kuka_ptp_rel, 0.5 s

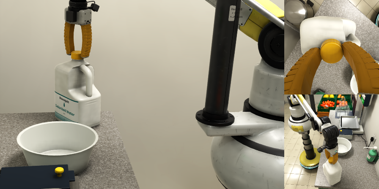R joints -37 66 105 0 90 79, 648 464 262, 0 0 -100, -67 -74 0, 44. Torso joints 330. Camera -914 561 671, 92 -20 -33, -20 -98 5

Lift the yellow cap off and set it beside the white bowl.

PTP_REL {A1 -0.02, A2 -0.22, A3 -0.35, A4 -0.07, A5 0.02, A6 -62.70}
GRIP(34.2)
